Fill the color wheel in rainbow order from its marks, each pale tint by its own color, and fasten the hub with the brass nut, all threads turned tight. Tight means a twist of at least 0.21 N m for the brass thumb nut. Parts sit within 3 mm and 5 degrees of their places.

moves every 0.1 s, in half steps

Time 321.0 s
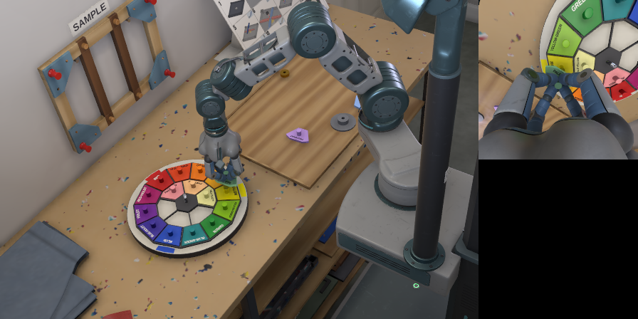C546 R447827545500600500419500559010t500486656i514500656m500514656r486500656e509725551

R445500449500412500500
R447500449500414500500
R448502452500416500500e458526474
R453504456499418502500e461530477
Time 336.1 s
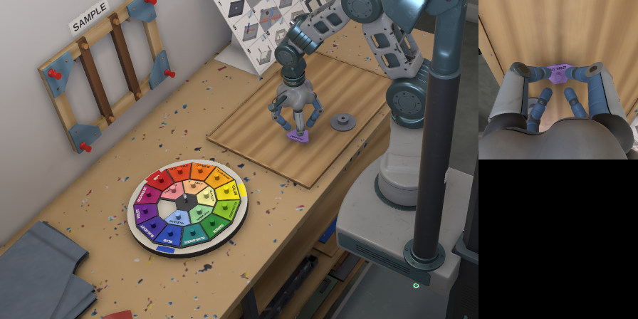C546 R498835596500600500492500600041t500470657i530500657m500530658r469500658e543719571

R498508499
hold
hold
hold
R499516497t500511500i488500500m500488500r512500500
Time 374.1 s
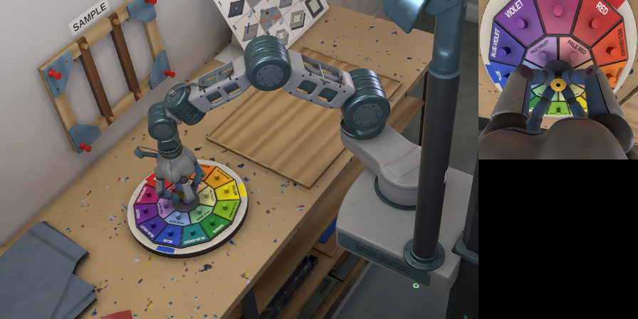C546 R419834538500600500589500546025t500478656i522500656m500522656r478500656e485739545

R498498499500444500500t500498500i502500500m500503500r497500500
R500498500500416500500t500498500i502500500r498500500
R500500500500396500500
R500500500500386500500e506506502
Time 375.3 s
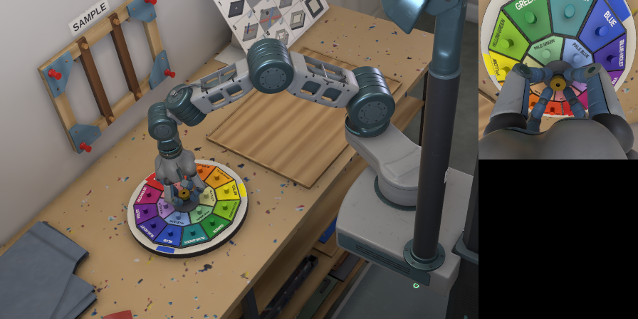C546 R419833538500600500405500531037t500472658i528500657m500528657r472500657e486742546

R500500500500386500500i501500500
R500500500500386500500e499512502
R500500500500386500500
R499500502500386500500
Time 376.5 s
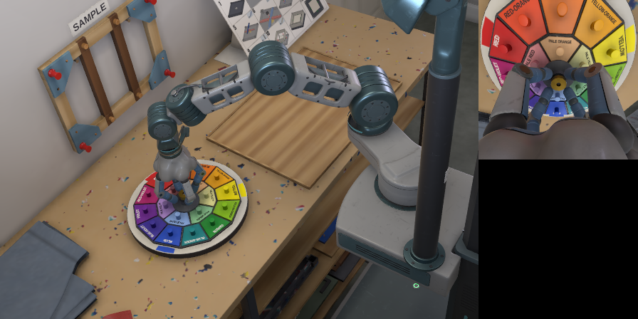C546 R419833538500600500558500419037t500472658i528500657m500528657r472500658e486744546

R502500501500388500500
R502500501500398500500
R501500498500416500500
R500500500500452500500
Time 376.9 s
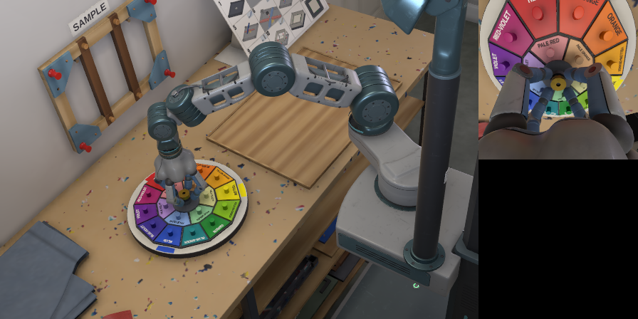C546 R419833538500600500595500469037t500472658i528500657m500528657r472500658e487744546

R500500500500482500500
hold
hold
hold
Rt500505500i496500500m500496500r505500500
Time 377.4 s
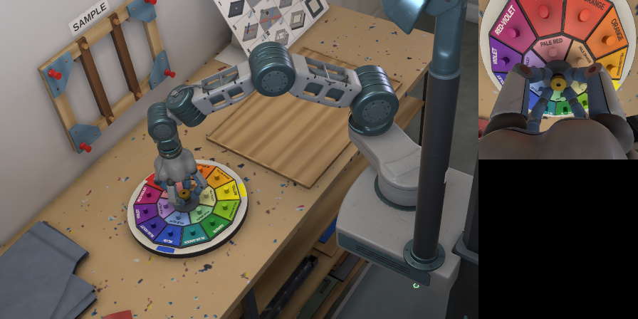C546 R419833538500600500597500477037t500472658i528500657m500528657r472500658e487744546

hold
Rt500505500i496500500m500496500r505500500
Rt500501500i499500500m500499500r502500500
Rt500504498i494500498m500495498r506500497
Rt500508497i490500496m500490496r511500495
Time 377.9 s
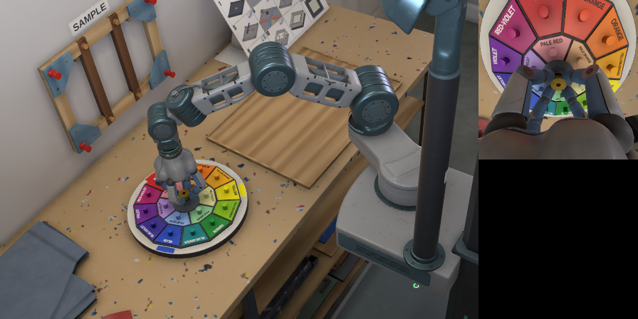C546 R419833538500600500597500476027t500477657i524500657m500524657r478500657e487744546

Ri490500496
hold
R500500500
R500502500t500506497
R500502500500516500500i491500496m500491496
R500502500500542500500r510500496
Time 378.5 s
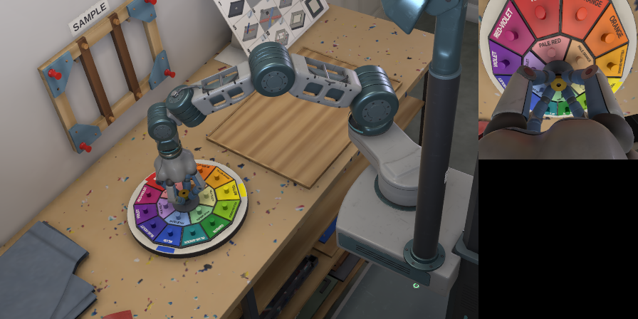C546 R419834538500600500595500468023t500479657i522500656m500522656r479500656e486744546

R500502500500570500500e504502501
R500502500500596500500t500507497i490500496
R500502500500610500500
R500502500500614500500
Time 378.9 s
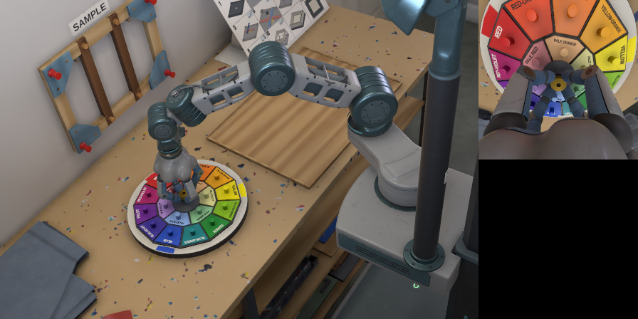C546 R419834538500600500560500420023t500479657i522500656m500522656r480500657e486744546

R500502500500614500500e499504502
R500502500500614500500
R500502500500614500500
R500502500501614498500
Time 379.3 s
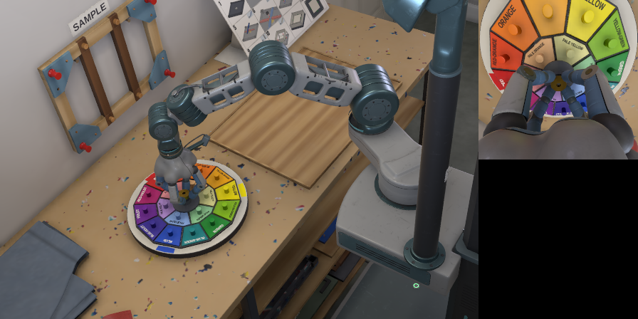C546 R419834538500600500471500404023t500479657i522500656m500522656r480500657e486744547

R501502498501614498500
R501502498500614500500e503498499
R501502498500614500500
R500502500500614500500
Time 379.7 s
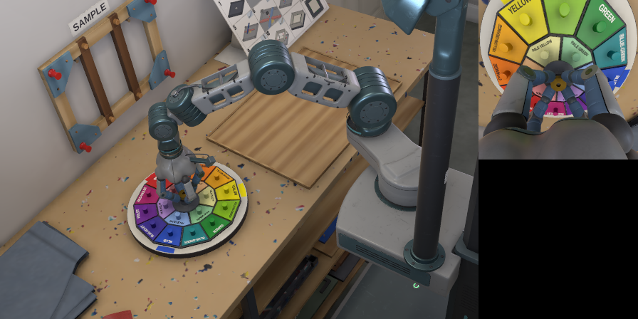C546 R419834538500600500410500457023t500479657i522500656m500521656r479500657e486743546

R498502499500614500500
R498502499500616500500e500498500
R498502499500616500500
R498502499500614500500
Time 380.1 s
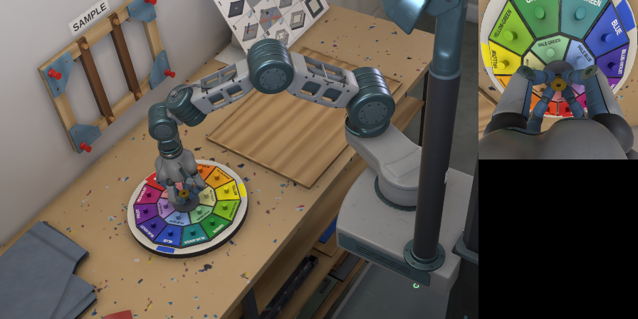C546 R419834538500600500404500529023t500479657i522500656m500521656r479500657e486742546

R498502499500614500500e502498501
R498502499500614500500
R498502499500614500500
R498502499500614500500
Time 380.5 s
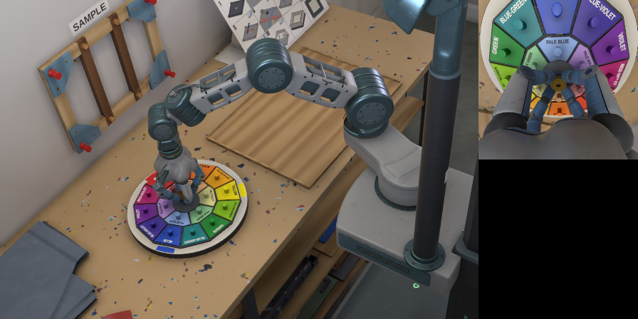C546 R419834538501600500466500594023t500479657i521500656m500521656r479500657e485741546

R498502499500614500500e499502502
R498502499502616501500
R500502500502616501500
R499502502499614502500
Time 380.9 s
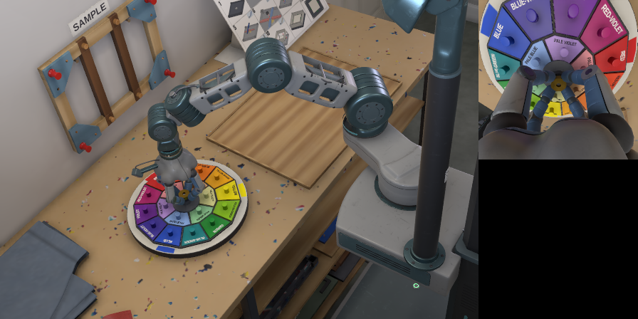C546 R419834538500600500548500588023t500479657i522500656m500522656r479500657e485740545

R499502502499606502500
R499502502500594500500
R500502500500568500500
R500502500500532500500
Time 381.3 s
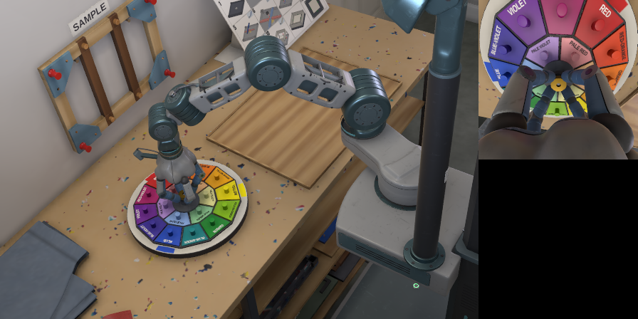C546 R419834538500600500587500549023t500479657i522500656m500522656r479500657e485739545

hold
hold
R499500502t500505498i493500497m499493497r508500496
R499498502500494500500t500502499i498500499m500498499r503500499
R500498500500472500500t500499500i501500500m500501500r499500500e503510503
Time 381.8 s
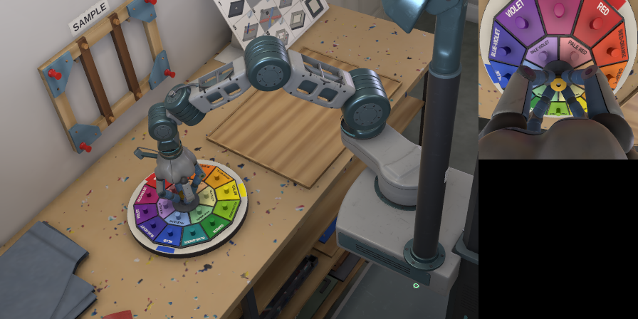C546 R419834538500600500588500547024t500479657i522500656m500522656r479500657e485739545

R500498500500444500500t500497500i503500500m500503500r497500500
R499498502500414500500t500496500i504500500m500504500r496500500
R500500500500396500500
R500500500500388500500i501500500
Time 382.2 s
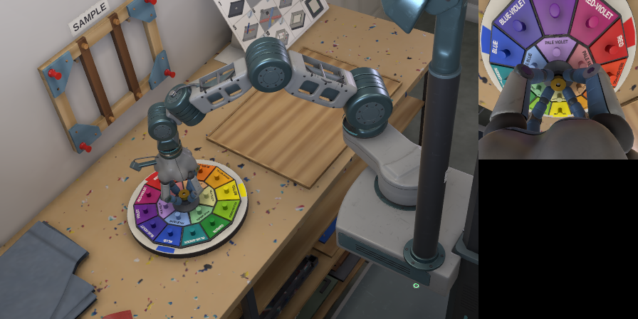C546 R419833538500600500558500582031t500475657i525500657m500525656r475500657e485740545

R500500500500384500500t500498500i501500500m500500501r498500500
R500500500500384500500t500498500i501500500m500501500r497500500
R500500500500386500500i502500501m500501501e501512503
R500500500498386499500t500499501
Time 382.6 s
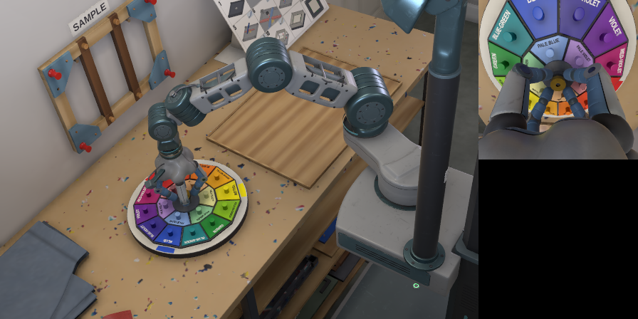C546 R419834538500600500468500595035t500473657i527500657m500527657r473500657e486741546

R500500500498386499500t500499501m500501501
R500500500500384500500
R500500500500384500500m500501500
R502500501500386500500
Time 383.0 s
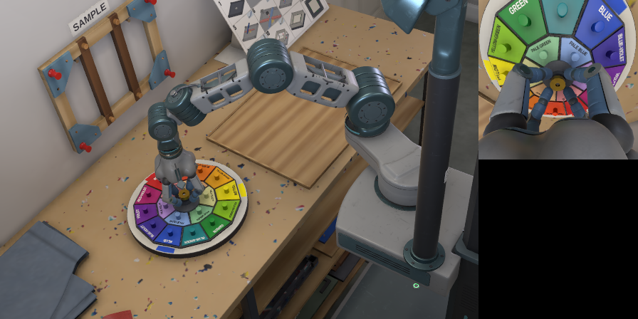C546 R419833538500600500408500539037t500472658i528500658m500528658r472500657e486742546

R500500500500386500500e504506501
R500500500500386500500
R500500500500386500500
R500500500500386500500
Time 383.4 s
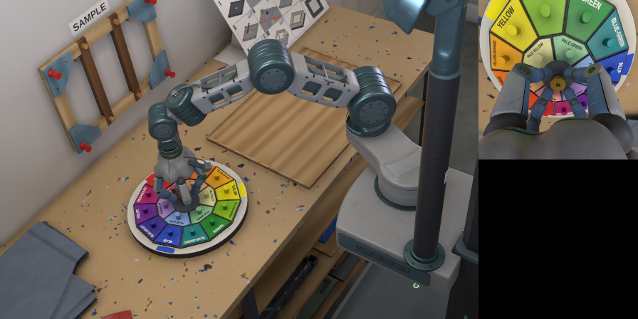C546 R419834538500600500409500458038t500472658i528500658m500528657r472500657e486742546

R500500500500386500500e504506501
R500500500500384500500
R500500500500384500500
R500500500500386500500
